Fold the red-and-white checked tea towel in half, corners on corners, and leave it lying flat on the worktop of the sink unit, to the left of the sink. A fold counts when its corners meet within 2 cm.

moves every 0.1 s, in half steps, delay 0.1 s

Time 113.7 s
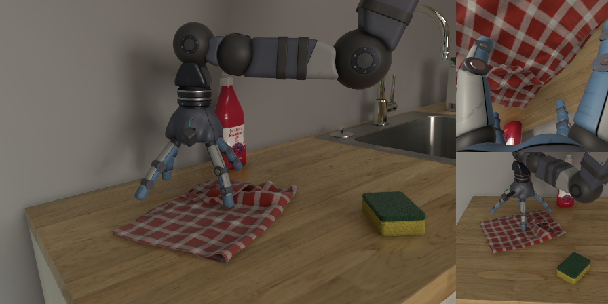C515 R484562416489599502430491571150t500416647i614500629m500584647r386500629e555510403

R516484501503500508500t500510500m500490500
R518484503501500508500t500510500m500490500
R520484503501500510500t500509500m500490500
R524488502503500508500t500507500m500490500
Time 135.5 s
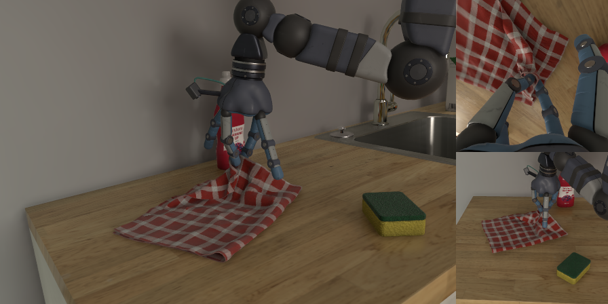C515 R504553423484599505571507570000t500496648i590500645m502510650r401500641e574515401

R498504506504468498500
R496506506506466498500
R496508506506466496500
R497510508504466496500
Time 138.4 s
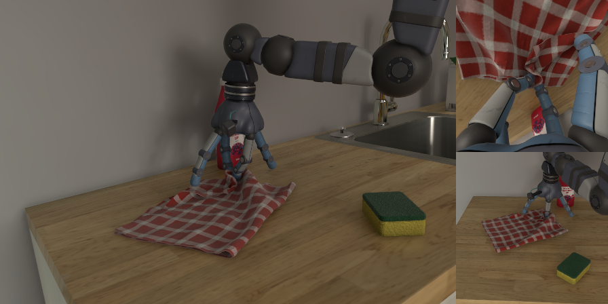C515 R502565434487599506442488580000t500496648i590500645m502510650r401500641e571515404

R500504502502498500500
hold
hold
hold
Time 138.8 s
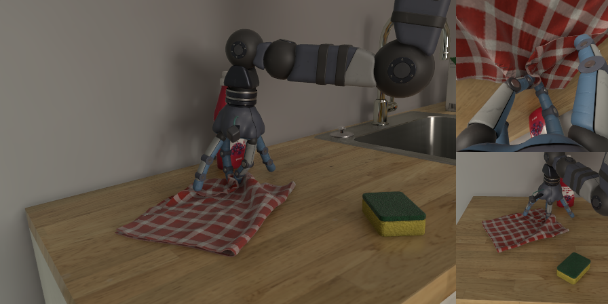C515 R502566434487599506441487580000t500496648i590500645m502510650r401500641e571515404

Rt500498500i505500498m498502500r498500499
hold
Rt500498500i505500497m498502500
Rt500498500i505500497m499505502r498500499
Rt500498500i505500497m500505502
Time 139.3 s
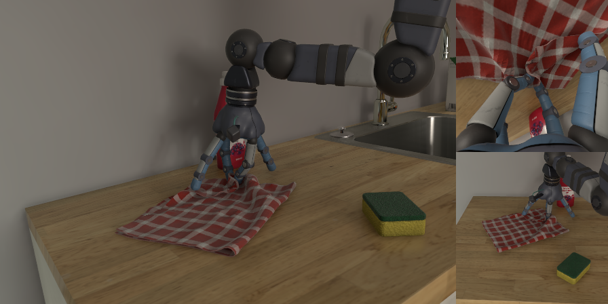C515 R502566434487599506441487580003t500494648i596500642m500513651r399500640e571515404

Rt500497500i505500497m500505502r498500499
Ri505500497m500506502
Rt500497500i505500497m500506502
Ri505500497m500506502r498500499
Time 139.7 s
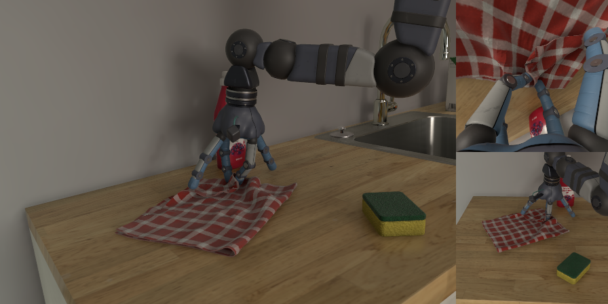C515 R502566434487599506441487580014t500490648i602500638m500521654r397500639e571515404

Rt500497500i504500497m500505501
Ri503500498m500504501r498500499
Rt500497500i503500498m500504501
Rt500499499i503500497m500504500
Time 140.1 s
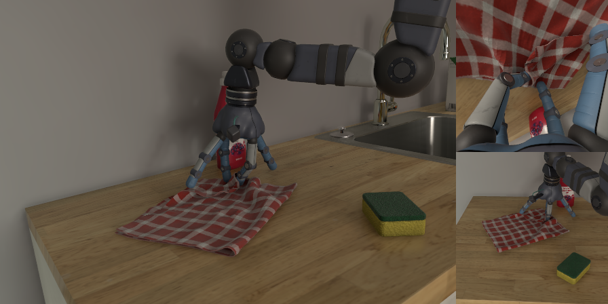C515 R502566434487599506441487580022t500487648i607500635m500526655r395500638e571515404

R498500500t500500499m500503500r498500499
R494500498500496502500t500501499i503500498m500503501
R490500495500492502500i505500496m500505501r498500499
R487502493500488502500
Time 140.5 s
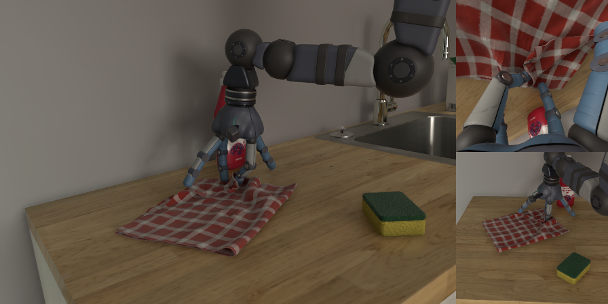C515 R501566434486599506439487578025t500488647i610500632m500529656r395500637e570515404

R486502495502486504500
R488502495502486504500i503500497m500503500r498500499
R489502493502488502500m500503500
Rm500503500r498500499
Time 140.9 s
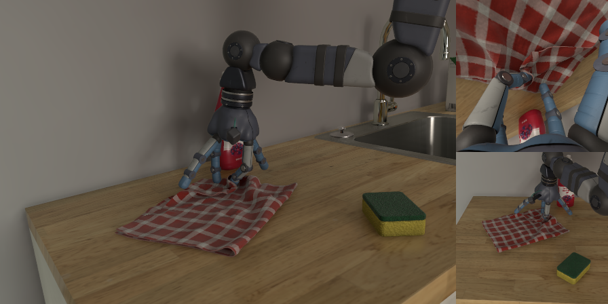C515 R498566433483598506432484571029t500488647i613500629m500533656r392500635e570515404

Rm500504500
Rm500504500
Rm500505501
R498500500m500505501r498500498
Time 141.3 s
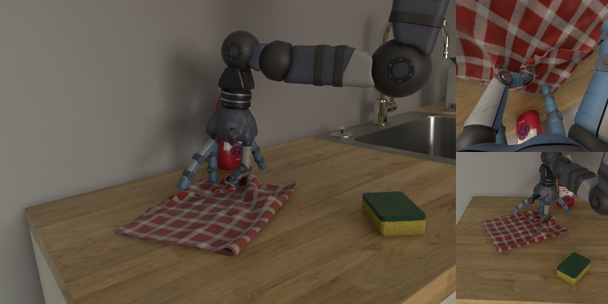C515 R498566432483598506431484571033t500488647i613500630m500538656r391500634e570515404

R494500500m500504500
R488500499502500500500
R486502499m500502500r498500498
R486502501m500504500
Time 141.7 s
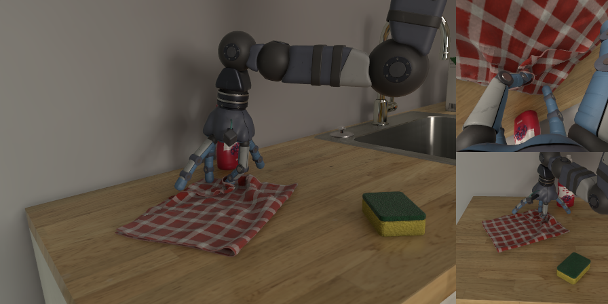C515 R496566432484598507431484571037t500488647i613500630m500541656r390500632e568514405

R486502501
R486502501m500503500r498500498
R488502503498504500500m500503500
R488500505498506500500m500503500
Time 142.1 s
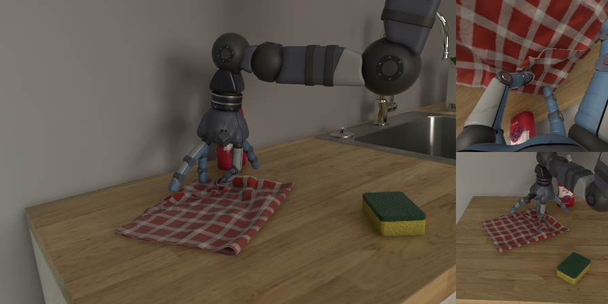C515 R493567433484598506433484572041t500488647i613500630m500546656r387500630e565514405

R486500507500506500500m500503500r498500498
R488500507500504500500m500503500
R488500507498504502500
R488500507498504502500m500502500
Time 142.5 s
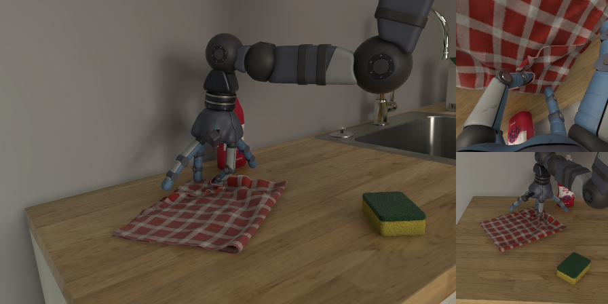C515 R490567434483598506435484574044t500488647i613500630m500548656r386500629e563513406

R492498505500504500500m500502500
hold
Rm500502500
Rm500502500
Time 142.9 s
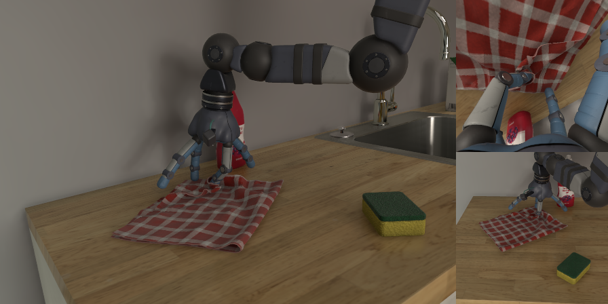C515 R489566435484598506436484575047t500488647i613500630m500551657r386500629e562512407

Rt500497500
Rm500494500
Rm500494500
Rt500497499m500494500
Rm500494500
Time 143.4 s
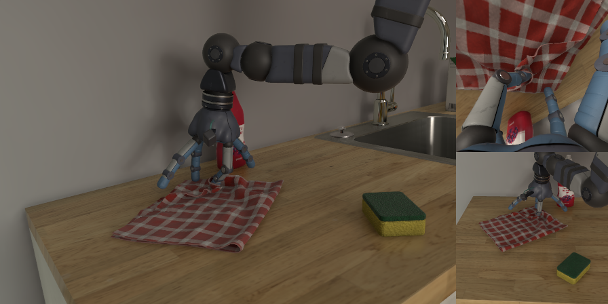C515 R489566435484598506436484575045t500484646i613500630m500545657r386500629e562512407

Rt500497500m500494500
Rt500497500m500494500
Rt500496500m500494499
Rt500496500m500494499
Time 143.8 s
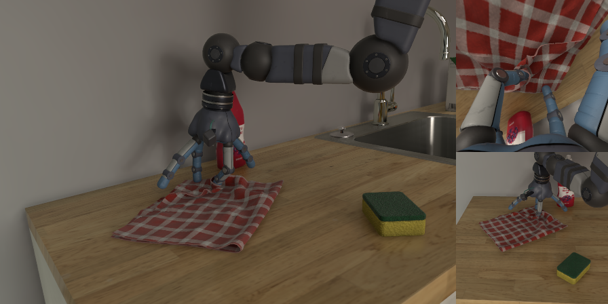C515 R489567435484598506436484575041t500480646i613500630m500537656r386500629e562512407

Rt500496501
Rm500495499
hold
Rt500499500m500496499
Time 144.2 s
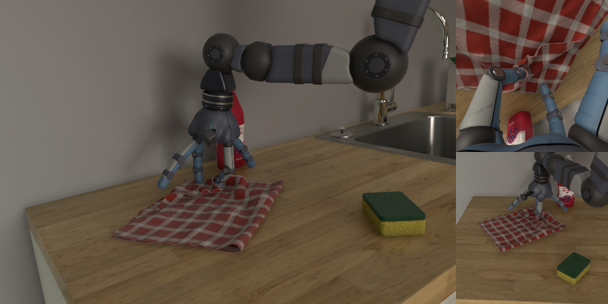C515 R489566435484598506436484575039t500477647i613500630m500533655r386500629e562512407

Rm500493498
R502492500500500498500m500493498
R504484498498500496500m500494497
R506482494498500494500m500495497
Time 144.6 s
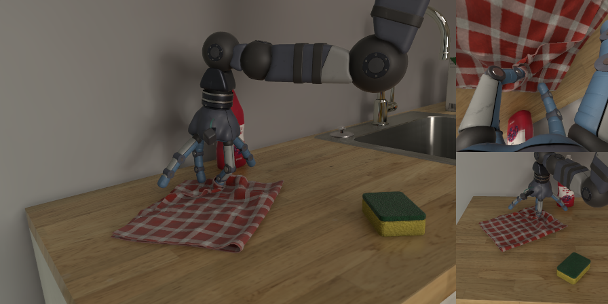C515 R490565435485599506436486576033t500477647i613500630m500525653r386500629e561512407

R507482491497500492500m500495497
R509486489495500490500m500494497
R509490485495500488500m500494497
R509492483495500488500m500495497
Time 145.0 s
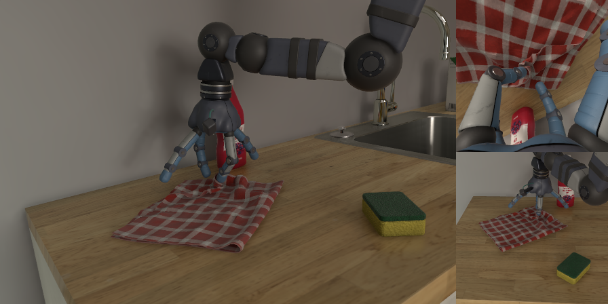C515 R492562432492600503435492576026t500477647i613500630m500518649r386500629e559512407

R509492485495500490500
Rm500499499
R502498498500500498500
hold
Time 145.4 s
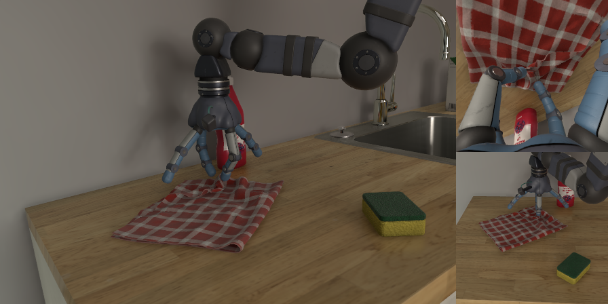C515 R493561430496600501435497576023t500477647i613500630m500516647r386500629e558511407

R500500500
Rt500487500
Rt500484500
hold
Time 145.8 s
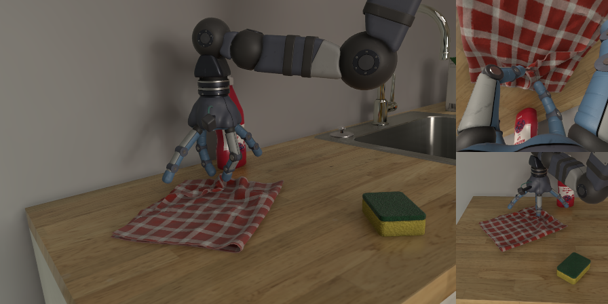C515 R493561430496600501435497576036t500464647i613500630m500516647r386500629e558511407

hold
hold
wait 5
Rt500513502
Rt500510504
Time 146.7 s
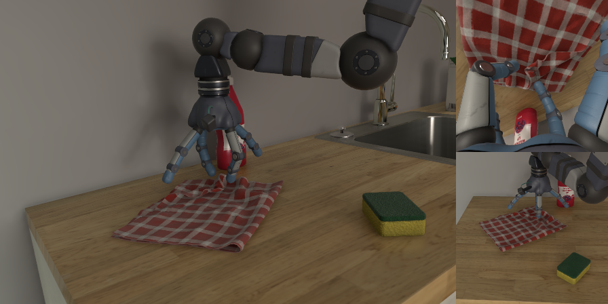C515 R493561430496600501435497576036t500464647i613500630m500516647r386500629e558511407

Rt500512502
Rt500517498
Rt500516497
hold
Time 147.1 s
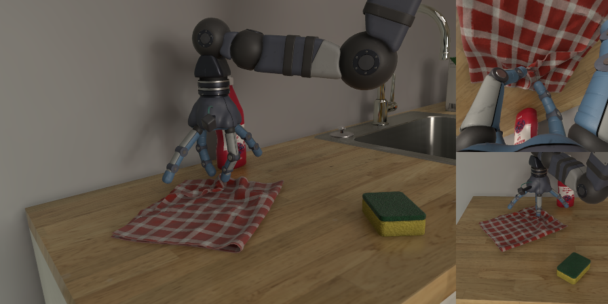C515 R493561430496600501435497576014t500486647i613500630m500516647r386500629e558511407

Rt500504499
hold
hold
R508502499500494500500
R514502499500490500500
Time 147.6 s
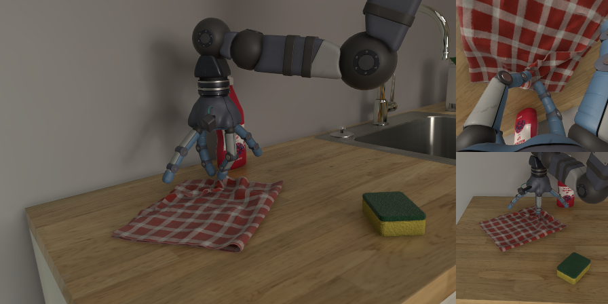C515 R493561430496600501434496575012t500488647i613500630m500516647r386500629e558511407

R518502499500488498500
R516502499500488498500
R518502499500488498500
R518502499500488498500
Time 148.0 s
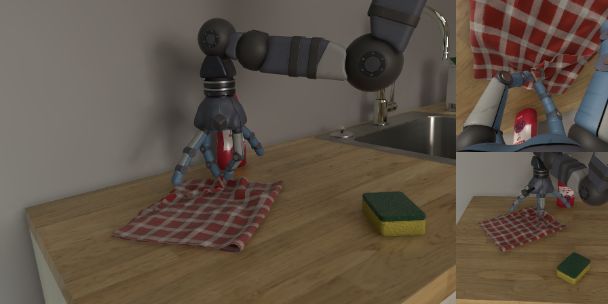C515 R498561430497600501427497568012t500488647i613500630m500516647r386500629e561512407

R516504499500488498500
R514506499500488500500
R510510501500490500500
R504514504
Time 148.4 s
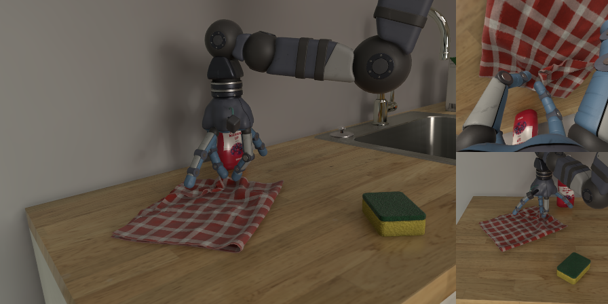C515 R501562429498600501422498562012t500488647i613500630m500516647r386500629e564513406

R500516502500498498500
R498516502
R498510502
hold
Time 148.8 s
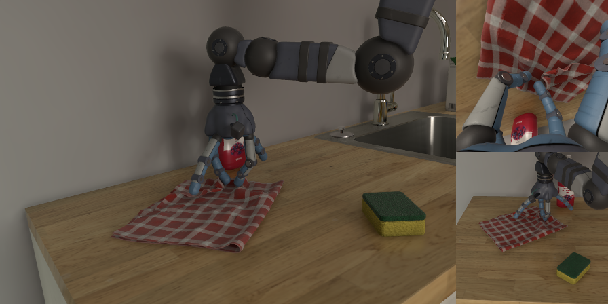C515 R501566430499600501421499561012t500488647i613500630m500516647r386500629e563513406

hold
hold
R496502500
R494504502
R492504503
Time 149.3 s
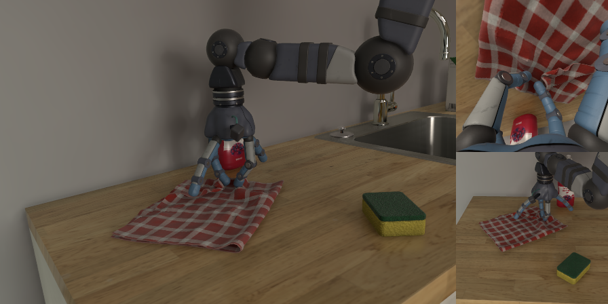C515 R500566430499600501421499561012t500488647i613500630m500516647r386500629e563513406

R492504503500500502500
R492502503
R494502502500500502500
R494504500
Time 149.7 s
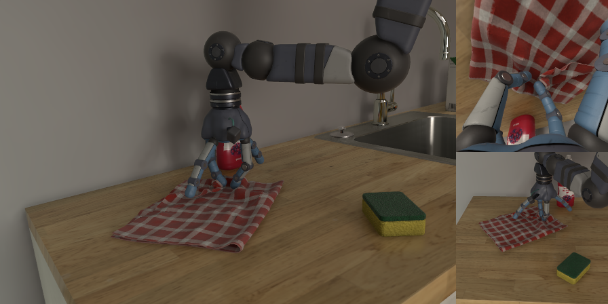C515 R499567431498600501421498561012t500488647i613500630m500516647r386500629e562513407

R498506500
R498504500
hold
hold
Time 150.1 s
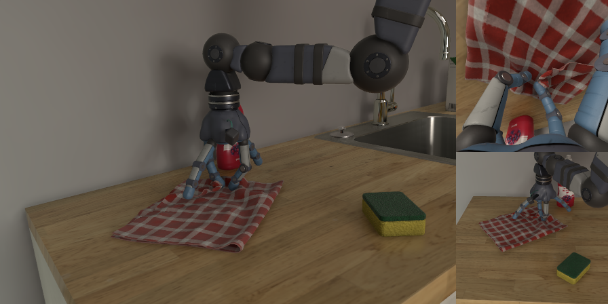C515 R498567431497600501421497561011t500488647i613500630m500516647r386500629e562512407

hold
R500502500502500504500
hold
R502502500502500504500
hold
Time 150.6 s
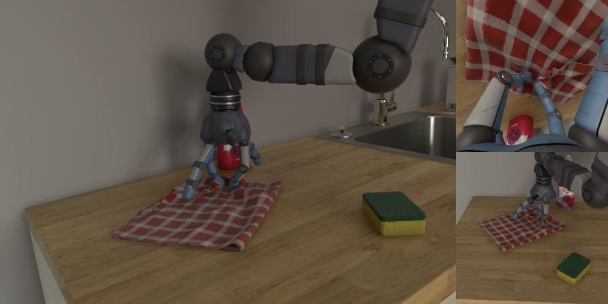C515 R498568431495600502421495561011t500489646i613500630m500516647r386500629e563513406

R502502500500500500500
hold
Rm500508499
hold
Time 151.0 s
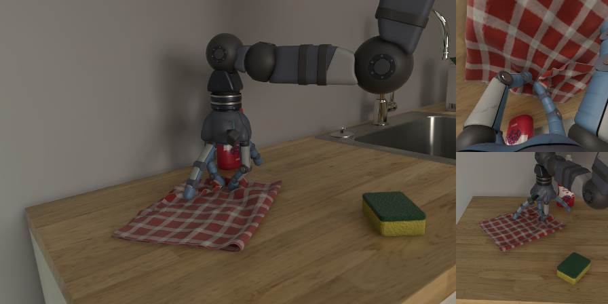C515 R498568431495600502421495561011t500489646i613500630m500516647r386500629e563513406

Rm500508500
Rm500509501
hold
hold
